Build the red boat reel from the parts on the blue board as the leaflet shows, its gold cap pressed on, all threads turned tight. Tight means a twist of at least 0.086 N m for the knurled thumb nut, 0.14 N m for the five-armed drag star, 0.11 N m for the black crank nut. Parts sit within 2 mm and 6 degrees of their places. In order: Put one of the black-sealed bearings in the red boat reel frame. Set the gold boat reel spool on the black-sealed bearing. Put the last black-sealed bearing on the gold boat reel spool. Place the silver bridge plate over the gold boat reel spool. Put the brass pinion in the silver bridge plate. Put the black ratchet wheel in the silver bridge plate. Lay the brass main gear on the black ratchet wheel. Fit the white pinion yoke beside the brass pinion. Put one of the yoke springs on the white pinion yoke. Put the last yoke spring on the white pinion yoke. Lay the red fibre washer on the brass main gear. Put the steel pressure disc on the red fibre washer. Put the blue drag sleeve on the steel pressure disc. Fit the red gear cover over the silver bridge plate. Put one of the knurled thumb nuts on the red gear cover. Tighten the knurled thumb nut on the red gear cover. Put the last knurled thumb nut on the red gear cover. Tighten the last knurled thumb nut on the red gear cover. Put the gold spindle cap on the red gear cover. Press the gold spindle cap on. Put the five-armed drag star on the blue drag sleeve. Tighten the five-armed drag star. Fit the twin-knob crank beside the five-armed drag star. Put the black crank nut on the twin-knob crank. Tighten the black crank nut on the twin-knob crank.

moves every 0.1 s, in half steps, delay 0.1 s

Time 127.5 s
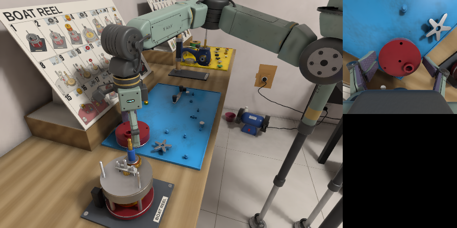C533 R471588366500600500530500405107e531518434

R500500500500500500460
R500500500500500500460
R500500500500500500490
R500500500500500500490
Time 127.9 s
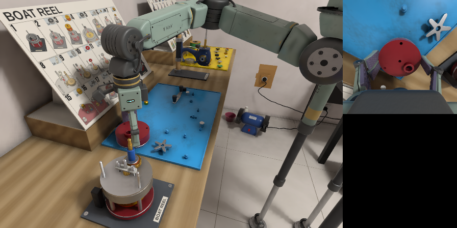C533 R471588366500600500530500405095e531518434

R500500500500500500490
hold
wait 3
R501472498500496500500
R501442494500490500500
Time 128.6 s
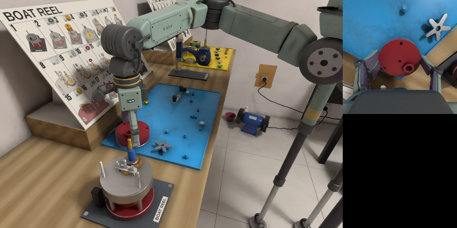C533 R471588366500600500530500405095e531518434

R502418485502472501500
R503410471500452500500
R505412456501426498500
R507420448501408498500
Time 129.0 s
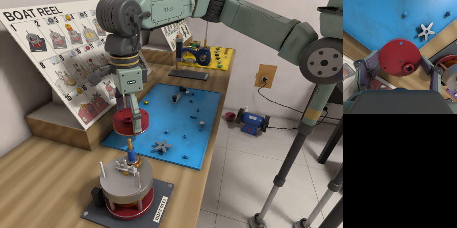C533 R472573362500600500549500413095e531512431

R507432444500398500500
R506442441500396500500
R506448441500396500500
R507450444500400500500
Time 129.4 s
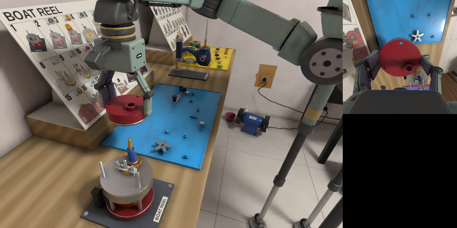C533 R473557351500600500595500468095e526509423

R508452442500398500500
R507456444500398500500
R507468444500398500500
R507482444500398500500e481494457
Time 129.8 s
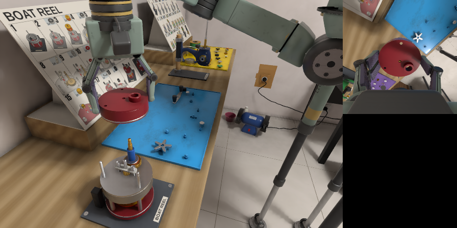C533 R475546337500600500587500550095e518509411

R506492441500398500500e484490456
R507498444500400500500
R507510444500400500500
R506522446499402502500e486504464
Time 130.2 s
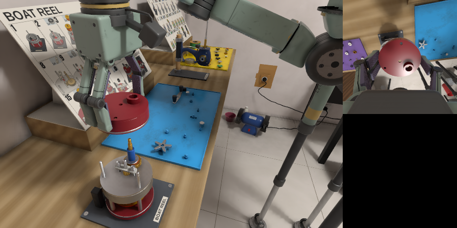C533 R476544326500600500537500593095e515508404

R505528456499422502500e493496475
R505526471500446500500
R504518486500472500500
hold
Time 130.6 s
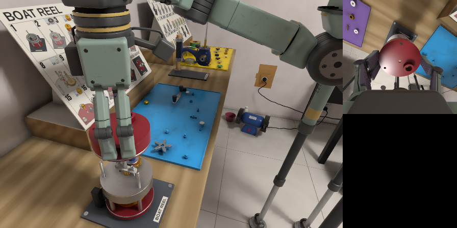C533 R478550316500600500479500598095e513509397

hold
hold
R500506500
R500512500
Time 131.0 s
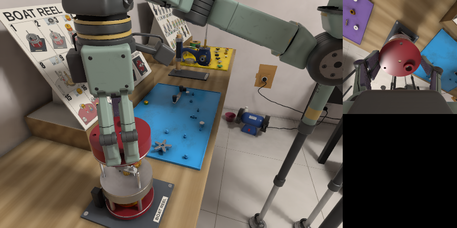C533 R478551316500600500475500597095e512510397

R499518502
R499522502
R498530499
R500536500
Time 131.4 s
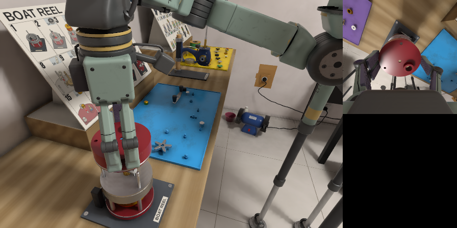C533 R478555316500600500476500597095e512512398

R500540500
R500534500
R500520500
hold
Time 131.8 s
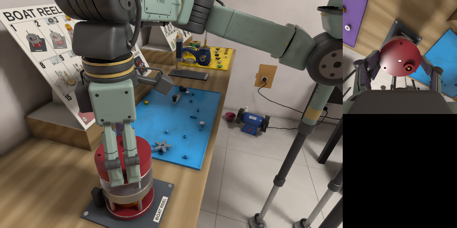C533 R478563316500600500476500597095e511516399

hold
hold
R501500498
R501502498
R500506500
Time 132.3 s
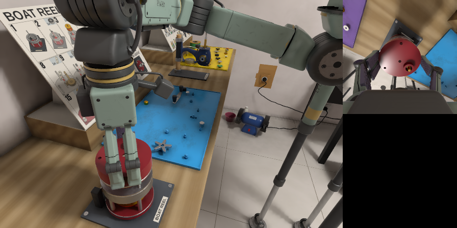C533 R478563316500600500476500597095e511516399

R500506500
R500504500
hold
hold
R498502499
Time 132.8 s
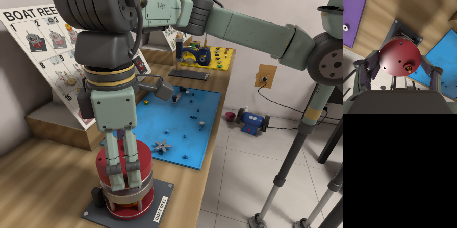C533 R478564316500600501476499597095e511517399

hold
hold
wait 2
R501502498
R503502499
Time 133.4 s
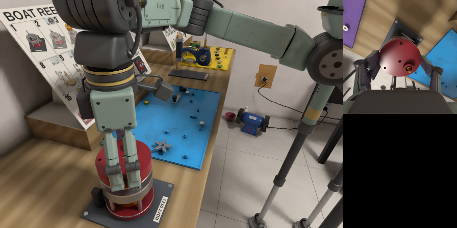C533 R478564316500600501476499597095e511517399

R502502501
R501502503498500499500
R499502502
hold
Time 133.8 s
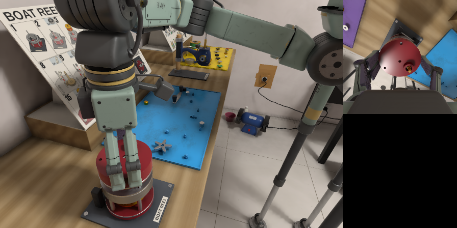C533 R478564316500600500476500597095e511517399

hold
R497502501
hold
R500502500
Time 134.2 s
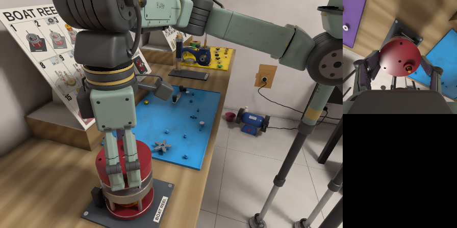C533 R477564316500600500476500597095e511517399

hold
hold
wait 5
R500506500
R500512500
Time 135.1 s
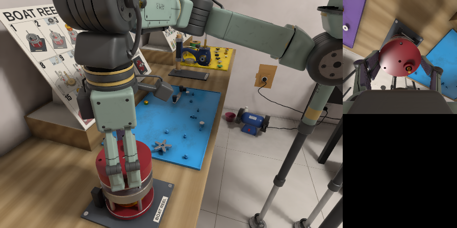C533 R478565316500600500476500597095e511517399

R500516500
R500514500
R500510500
hold
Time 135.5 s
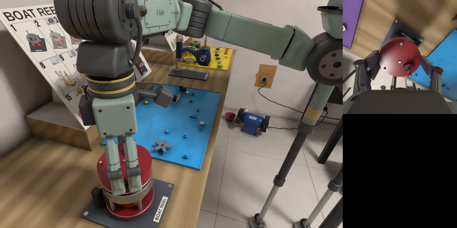C533 R478568316500600500476500597095e511518399

hold
hold
R500500500500500500510
R500500500500500500505
hold
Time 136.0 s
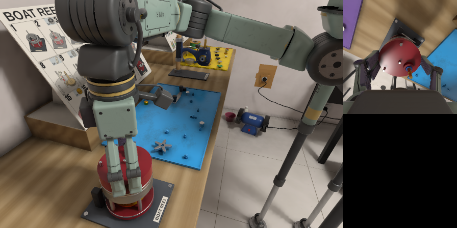C533 R478568316500600500476500597095e511519399

hold
hold
hold
R500474500
R500444500
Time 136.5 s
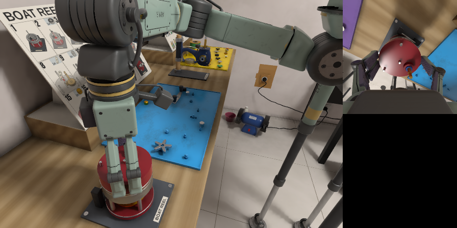C533 R478568316500600500476500597100e511519399

R502422501
R504416505500504500500
R512416519500518500500
R524428535500536500500
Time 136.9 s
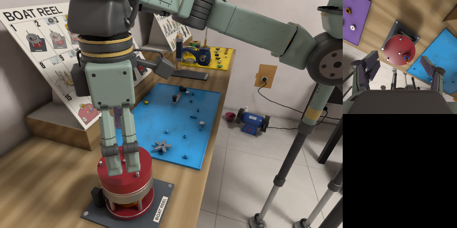C533 R478553316500600500477500597100e512511398

R540460558500558500500
R552498577501576498460
R556524583501582498460
R557538582501582498460
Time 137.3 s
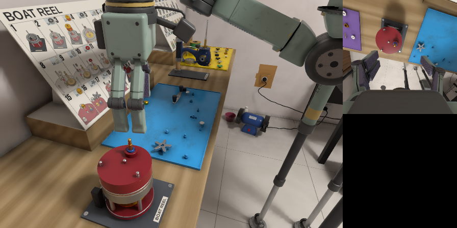C533 R487545330499600500525500597099e522504415

R555548576501576498460
R553556572499574497460
R552560574498574499460e567498576
R549560570500570500460e565502568
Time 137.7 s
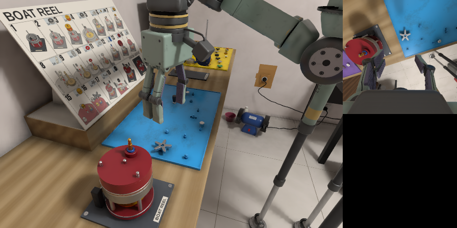C533 R498554345499600500569500573071e531504428

R549558570501570498465e556532567
R551560571499574497500e560540567
R550558573499572497500e573524561
R549556570501570498500e580510553
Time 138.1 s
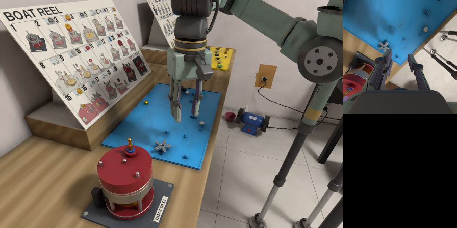C533 R509567360500600500596501527035e545509443

R549558570500570500500
R547558567500568500500
R539546553501556498500
R526532536501538498500
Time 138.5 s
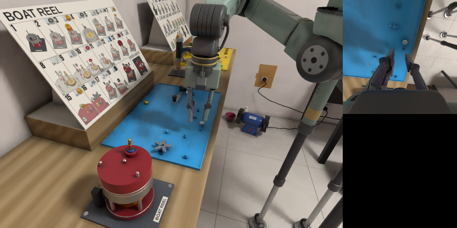C533 R519580376500600500597500475027e564511454

R512518519500518500500
hold
hold
hold
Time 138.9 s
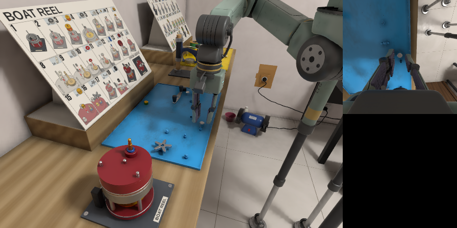C533 R523585380500600499591500458027e571512457

R500510500
R501518498
R501520498
R500518500
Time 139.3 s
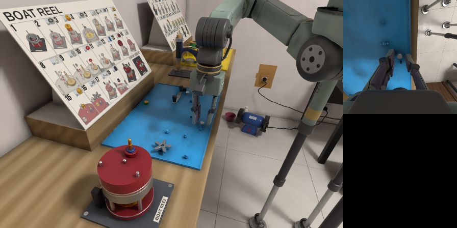C533 R523586380500600500591500458027e570513457

hold
hold
R500500500
hold
R500500500500500500473
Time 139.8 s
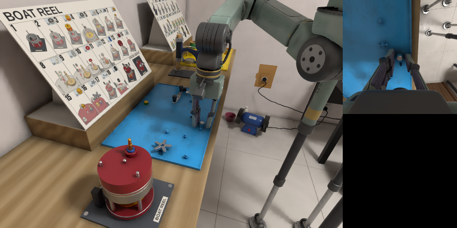C533 R523589380500600500591500459027e569514457

R500500500
hold
hold
hold
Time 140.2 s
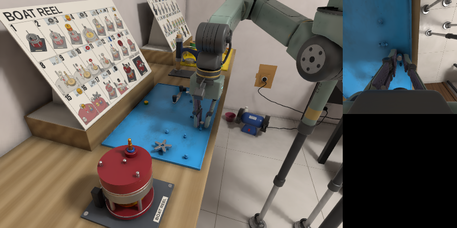C533 R523589380500600500591500459014e569514457

hold
hold
hold
hold
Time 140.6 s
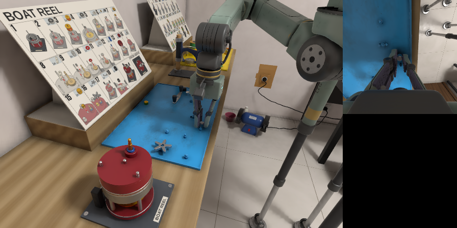C533 R523589380500600500591500459013e569514457

hold
R499474497500498500500
R497448494500494500500
R491430483500482500500
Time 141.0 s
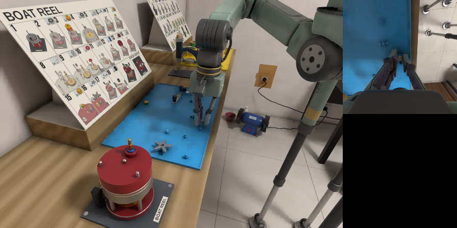C533 R523585380500600500591500460013e570513457

R483426469501466498500
R470432448501442498500
R462442430500424500500
R456456417500410500500
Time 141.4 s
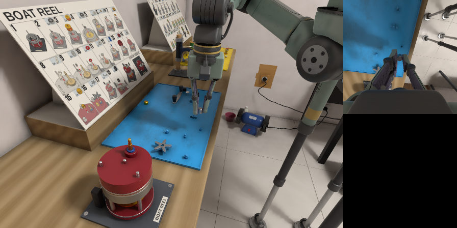C533 R518570371500600500600500491013e563508453

R453468415500406500500
R454474413500406500500
R454474413499404502500
R454474413499406502500
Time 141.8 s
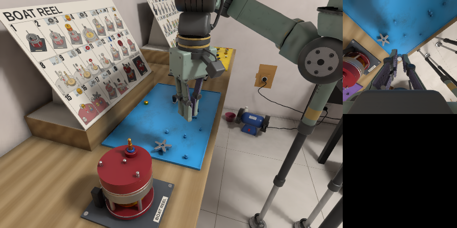C533 R508563353501600500582499558013e540509440

R453474415499406502500
R454474416499406502500
R454474416499406502500
R454474413499404502500e449496408
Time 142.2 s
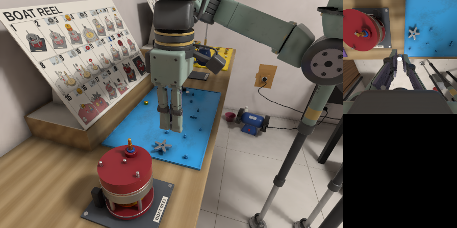C533 R498557334501600500525500597013e523513422

R455478411499404502500e463476409
R454490416499408502500e469486415
R457504422499414502500
R467520441499432502500
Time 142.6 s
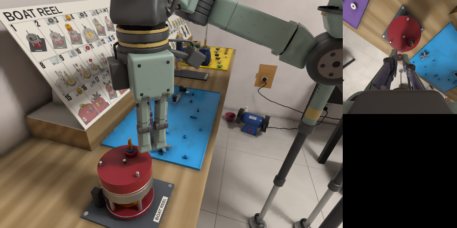C533 R488553315501600500457500590013e514511402

R479530465499458502500
R490522485499482502500
R498508496499494502500
hold
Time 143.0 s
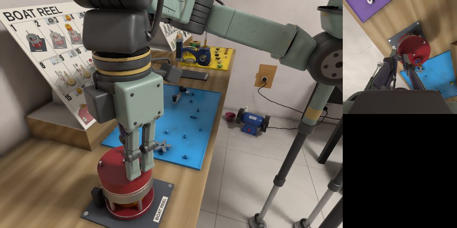C533 R484558308500600500434500575013e510515393

hold
R499504502
R499510502
R499512502
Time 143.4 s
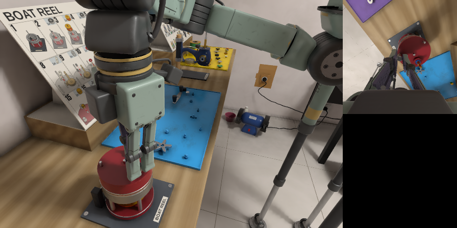C533 R484558309500600500434500575013e510515394

R500512500
R500512500
R500512500
hold
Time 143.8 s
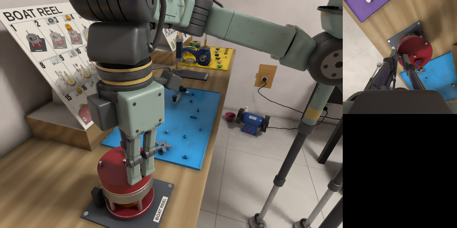C533 R484561309500600500434500575013e510516394

hold
R500502500500542500500
R500502500500586500500
R500504500500602500500
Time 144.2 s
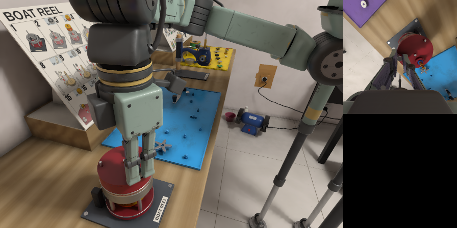C533 R484561309500600500451500587013e510516394

R500504500500604500500
R500504500500604500500
R500504500500604500500
R500504500500602500500
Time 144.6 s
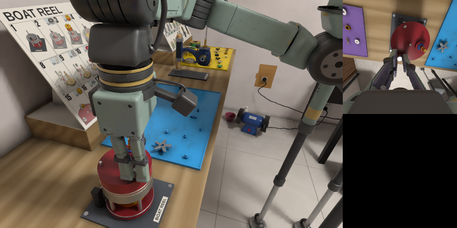C533 R485561309500600500526500597013e511512394

R500504500500604500500
R500504500500606500500
R500504500500602500500
R500504500500604500500e502498501
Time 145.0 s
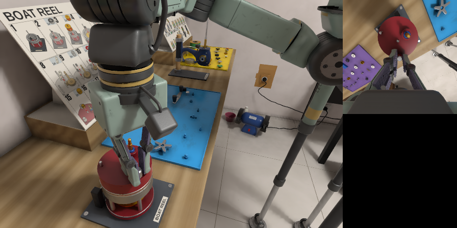C533 R485561309500600500586500551013e513507394

R498504499500604500500
R498504499500602500500e503492499
R498504499500606500500e499506502
R498504499500604500500e498508503
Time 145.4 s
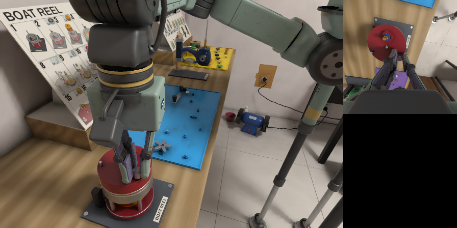C533 R485561308500600500597500476013e514505394

R498504499500604500500
R498504499500604500500e499502502
R497502501499602502500e498508503
R497504501500606500500e501500503
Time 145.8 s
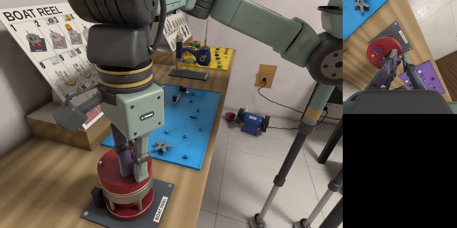C533 R485561308500600500544500410013e513505394

R497504501500604500500e497508501
R497504501500604500500
R499502502500604500500e503494499
R499504502502604501500e497508501
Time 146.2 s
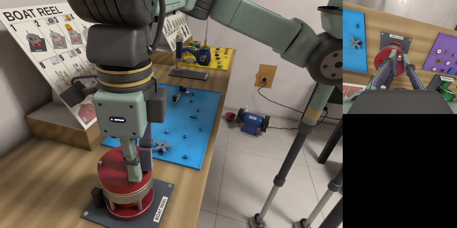C533 R484561308500600500478500402012e513505394

R499504502500604500500
R499502502500602500500e503492499
R499502502500604500500e498504499
R499502502500604500500
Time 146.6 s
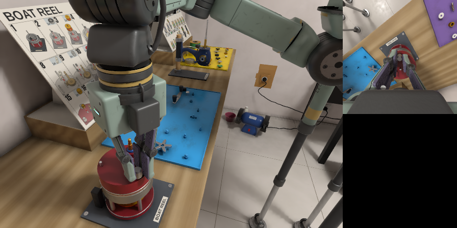C533 R484561308500600500416500446012e514505394

R499504502500596500500
R499502502501560498500
R500502500501522498500
hold
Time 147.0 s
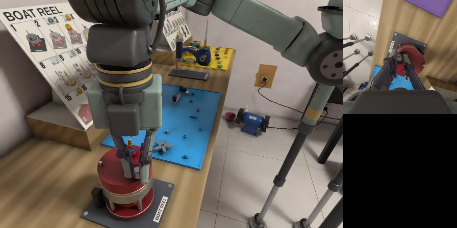C533 R484561308500600500400500498012e514503394

hold
R499502502500500500510
R499502502500500500506
hold
hold
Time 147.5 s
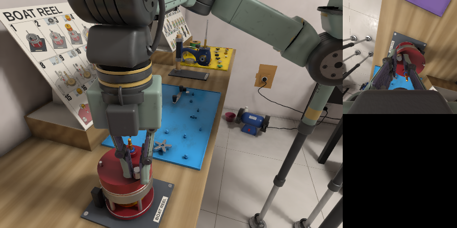C533 R484561309500600500400500499018e515503394

R501500498500492500500e497508498
R501500498500454500500e493518500
R500500500500414500500
R500500500500394500500
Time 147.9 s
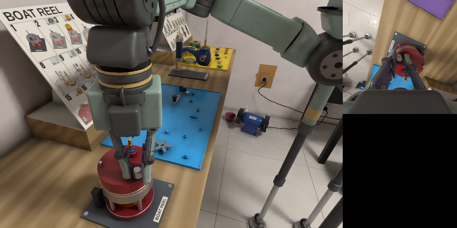C533 R484562309500600500401500485019e514504394

R500500500500394500500
R501500498500394500500
R500502500500392500500
R500500500499392502500
